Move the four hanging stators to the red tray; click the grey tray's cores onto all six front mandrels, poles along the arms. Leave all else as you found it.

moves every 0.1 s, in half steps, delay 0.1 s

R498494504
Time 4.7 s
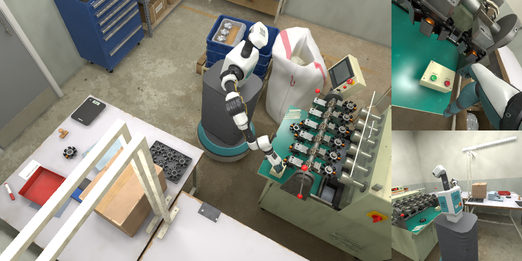C558 R629914441500600500577500436096t515488623i521606624m504606625r487607622l472604602e557811484

R492492501500504498500
R484488497499510492500
R471482492497518486500
R461480493498524482500
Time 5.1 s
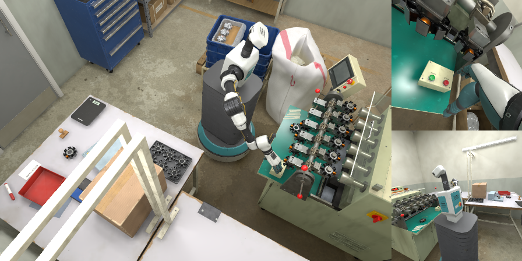C558 R626913440505600500572496431096t515488623i521606624m504606625r487607622l472604602e552812484

R459478495498526480500
R462480497498526478500
R466480501500528478500
R468482505500528478500
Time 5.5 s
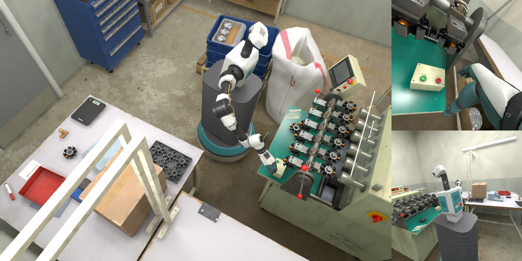C558 R619909439519598497557486419096t515488623i521606624m504606625r487607622l472604602e536817485

R473482508502526480500
R475484512502524480500
R479484514502522482500
R485486513501518484500
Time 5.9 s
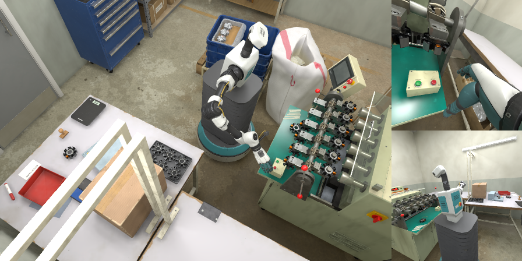C558 R614907440532595494540481410096t515488623i521606624m504606625r487607622l472604602e522826488

R491488509501512488500
hold
hold
hold
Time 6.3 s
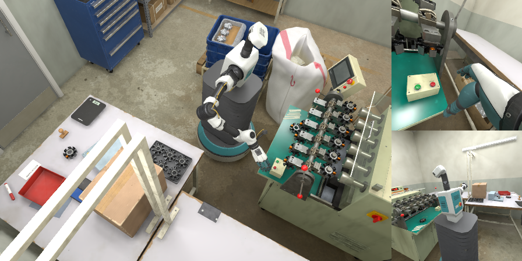C558 R614905441537593493534479408096t515488623i521606624m504606625r487607622l472604602e518830489

hold
hold
R498494504
R499494506
hold
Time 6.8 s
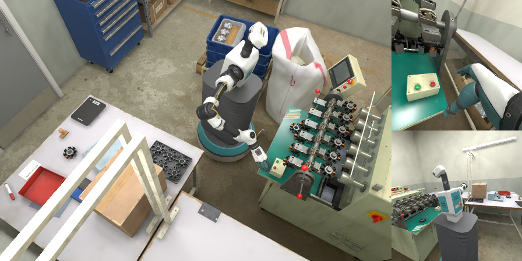C558 R613905441536593493534480408096t515488623i521606624m504606625r487607622l472604602e518830489

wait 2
R500494504500502500500
R507486509502506496500
R520472518505512492500
R531456530511520485500
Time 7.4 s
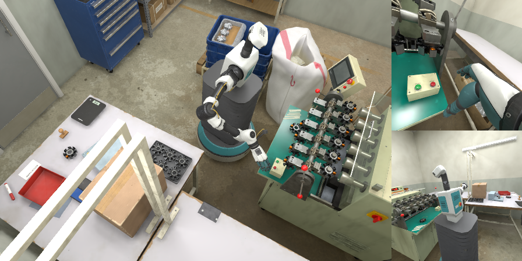C558 R614904442538592493531480407096t515488623i521606624m504606625r487607622l472604602e519829489

R538444541512528481500
R536440549514534477500
R531440554514538477500
R520444552512536479500
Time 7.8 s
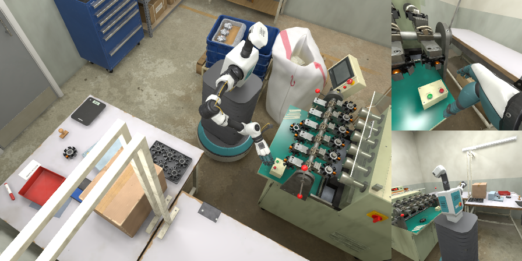C558 R622894450549587492509486401096t515488623i521606624m504606625r487607622l472604602e524819488

R514452549510532481500
R507462542507526485500
R502474528503518490500
R501486514502508496500
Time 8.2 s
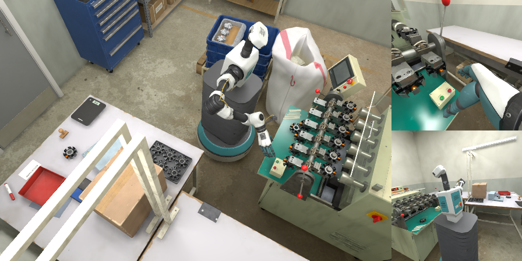C558 R624885459556581486487492401096t515488623i521606624m504606625r487607622l472604602e529811489

R501494506
hold
hold
hold
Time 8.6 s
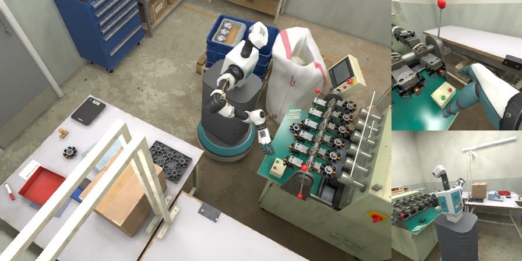C558 R624884460557581486485493401096t515488623i521606624m504606625r487607622l472604602e530810489

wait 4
B496496502
B489490505
B482483509
B476477512
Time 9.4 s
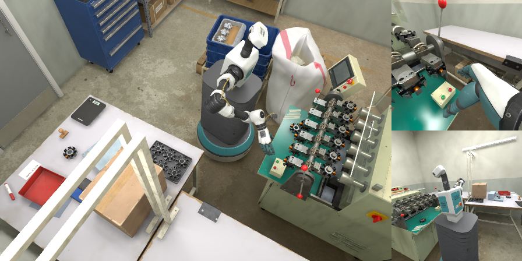C558 R623885460557581486486493401096t515488623i521606624m504606625r487607622l472604602e525811489

B471472514
R500496502 B468469515
B467468516
B466467517
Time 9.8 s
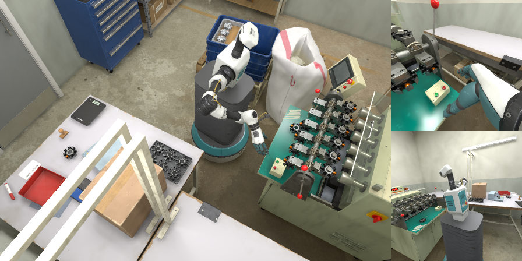C558 R611884461558581488490493401096t515488623i521606624m504606625r487607622l472604602e513810485

B469470516
B473474513
R502498504 B478479510
B484484508
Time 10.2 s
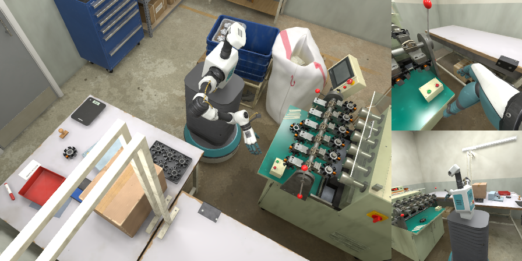C558 R600884461558581491494493400096t515488623i521606624m504606625r487607622l472604602e503809482

B491491505
hold
hold
hold
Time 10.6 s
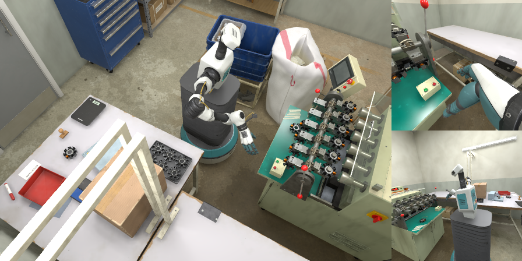C558 R597884461558581492495493400096t515488623i521606624m504606625r487607622l472604602e501809481

hold
hold
hold
hold
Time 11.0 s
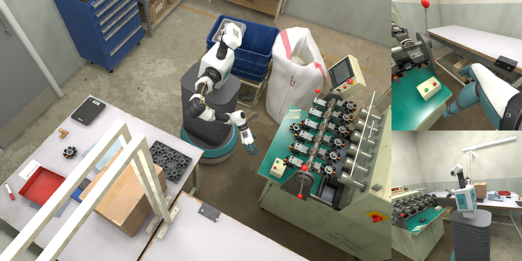C558 R597884461558581492495493400096t515488623i521606624m504606625r487607622l472604602e500810481

hold
hold
hold
R500494502498498500500
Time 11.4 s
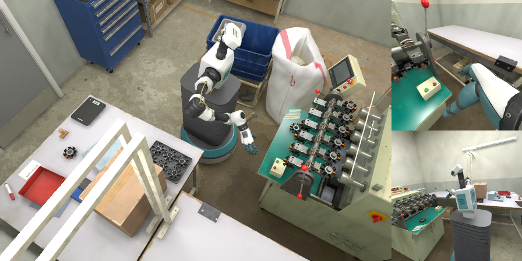C558 R598884461558581492495493400096t515488623i521606624m504606625r487607622l472604602e500810481

R504492504496494500500
R506490503494490501500
R508488505494488502500
R510484505492486503500
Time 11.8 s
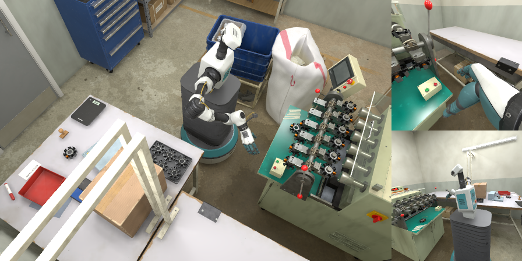C558 R598884461558581492500490400096t515488623i521606624m504606625r487607622l472604602e499811481

R513480507488482503500
R513480507486478503500
R513478509484476503500
R515476509482474503500
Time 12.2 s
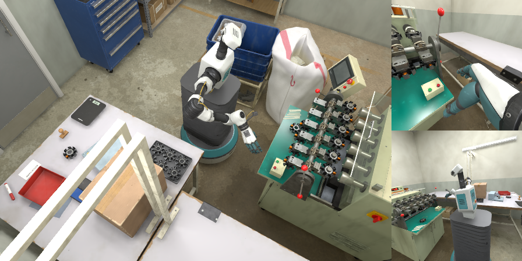C558 R601881462557582494513483402096t515488623i521606624m504606625r487607622l472604602e497812481

R517474509478472504500
R517470509474470506500
R515468511470468506500
R515468511466466507500
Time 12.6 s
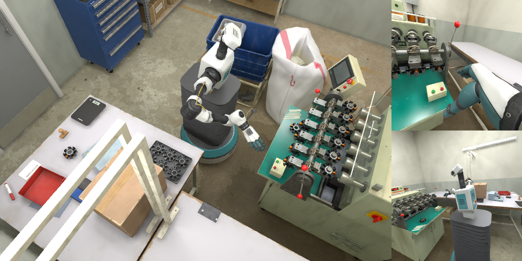C558 R604876463555583492533469411096t515488623i521606624m504606625r487607622l472604602e494814481

R513468511464464507500
R513466509461464509500
R511464511455464510500
R511464511451462510500
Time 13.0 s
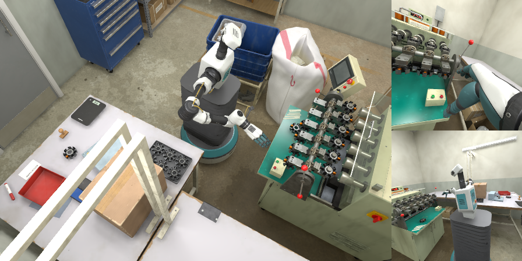C558 R606870464553583484555451432096t515488623i521606624m504606625r487607622l472604602e490818481

R509466511447462509500
R505466510443464509500
R503466510439464511500
R503466508435466511500
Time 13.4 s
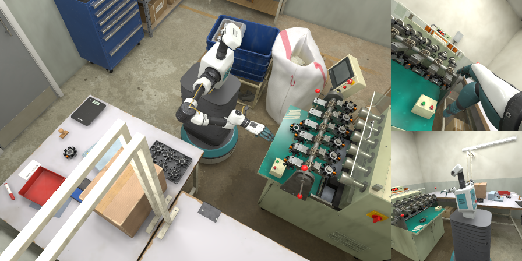C558 R608863465554577466572437471096t515488623i521606624m504606625r487607622l472604602e486824481

R503468508431466512500
R501470508425468512500
R501470506423470512500
R499470506419472513500
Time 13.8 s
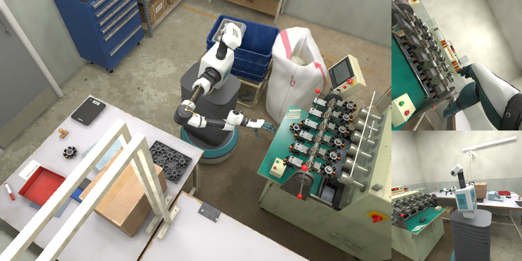C558 R608857465558560445579441519096t515488623i521606624m504606625r487607622l472604602e482831482

R498474504417474513500
R498476504413476511500
R498480504411478514500
R500482504409480514500
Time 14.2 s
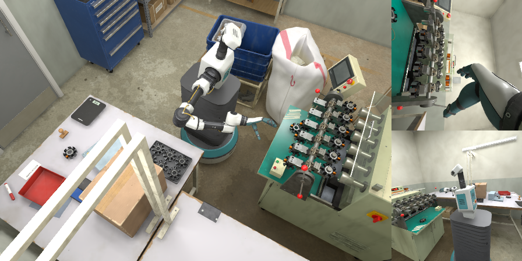C558 R608851465566527430575472560096t515488623i521606624m504606625r487607622l472604602e480839483

R500484504409480514500
R500488504405482514500
R500494504407484514500
R502496504405486516500e500550504
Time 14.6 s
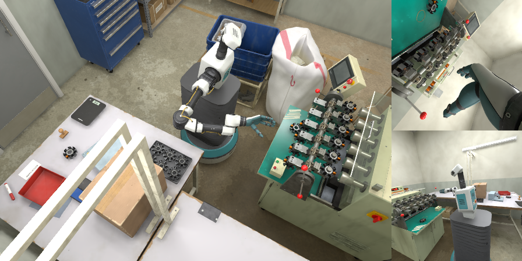C558 R608847466574489434567522571096t515488623i521606624m504606625r487607622l472604602e479848483

R504500504405488516500
R506506505405488518500
R508508503407488518500
R508512501411488517500
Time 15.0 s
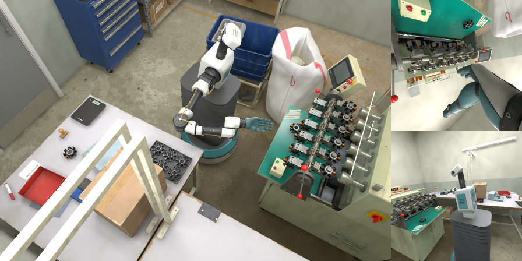C558 R609847467582461458556569545096t515488623i521606624m504606625r487607622l472604602e480856484

R510518501411490519500
R510522501411490521500
R512526499416490523500
R512532495420490523500
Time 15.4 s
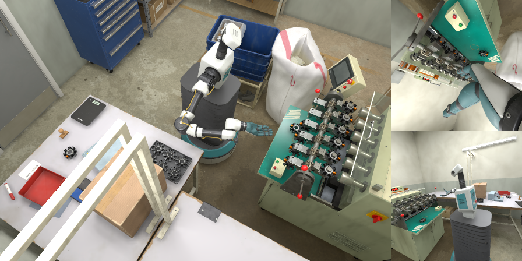C558 R611852467590457491543590498096t515488623i521606624m504606625r487607622l472604602e483865485

R511534491420490525500
R509538491422490527500
R509538489426490528500
R509540487430490530500
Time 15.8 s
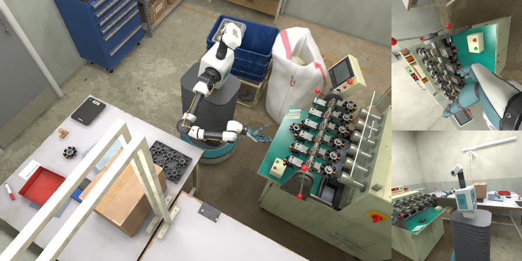C558 R613861466595475517530583452096t515488623i521606624m504606625r487607622l472604602e487872486

R509542483434490530500
R506544481436490531500
R506542481442490531500
R504540480444490531500
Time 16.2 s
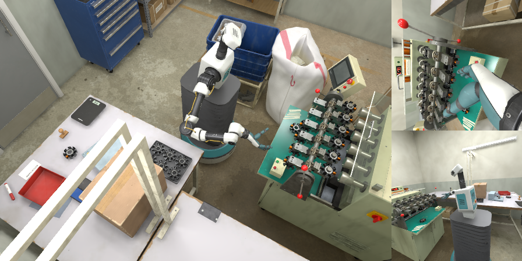C558 R615871463596506529520559421096t515488623i521606624m504606625r487607622l472604602e492878487

R502540480448490530500
R500538478453490532500
R500536478457492532500
R500534480460492529500
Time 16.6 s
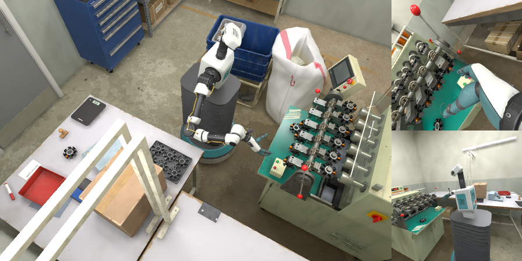C558 R615881458589536528516532407096t515488623i521606624m504606625r487607622l472604602e497882488

R498532480464492527500
R497528482468492527500
R497524482470492527500
R497522484472492526500
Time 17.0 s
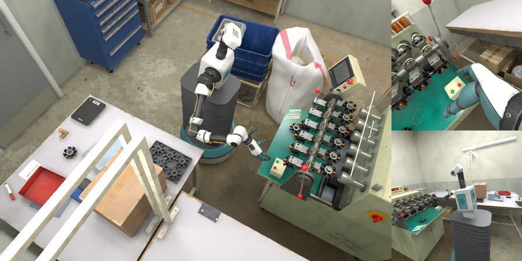C558 R614888453578558522518512402096t515488623i521606624m504606625r487607622l472604602e501885489

R495520484476494524500
R495518486480494520500
R495516490483494517500
R495512492487496515500
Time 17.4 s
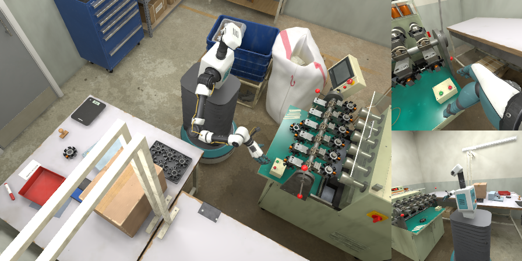C558 R613894449567573515522500402096t515488623i521606624m504606625r487607622l472604602e504887489

R497508492489496513500
R498506494491496511500
R498504496493498509500
R498502500495500506500
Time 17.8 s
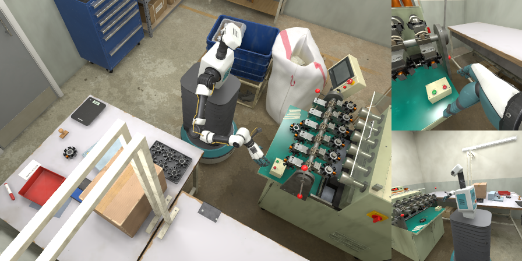C558 R612897447560579511525494403096t515488623i521606624m504606625r487607622l472604602e506888489

R498498502496500504500
hold
hold
hold
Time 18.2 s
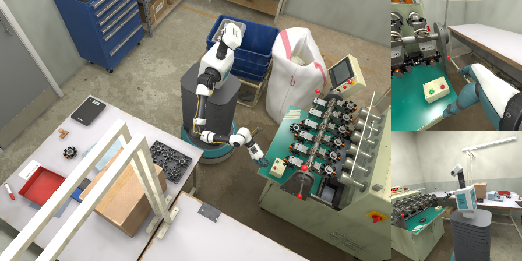C558 R612897447558581509525493403096t515488623i521606624m504606625r487607622l472604602e506888489

hold
R502496504500500498500
R504490506503500494500
R511484511507500489500
R515476515511502485500
R522470518514502479500
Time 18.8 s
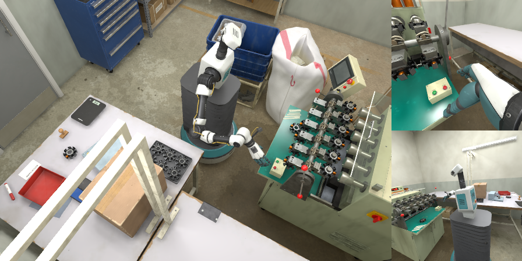C558 R614895448563576513524496403096t515488623i521606624m504606625r487607622l472604602e506889489

R526462522518504472500
R530452526521504466500
R531442530527504462500
R531434534533502457500
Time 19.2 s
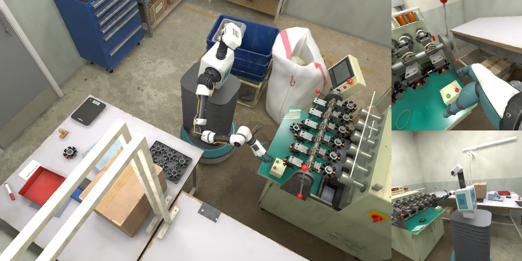C558 R620886453578559521522505403096t515488623i521606624m504606625r487607622l472604602e507889489

R531426534538502455500
R529418534542502450500
R525408534548502448500
R519400533556502445500
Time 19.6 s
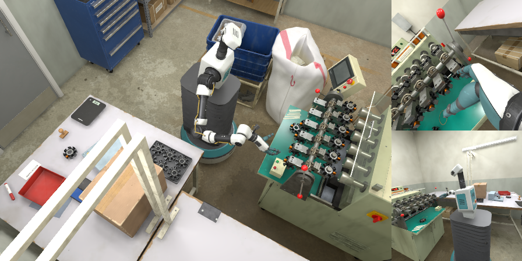C558 R627869460592522531526526407096t515488623i521606624m504606625r487607622l472604602e509889490

R512394529561500443500
R506388526567496440500
R496386520571494438500
R487386513575490438500
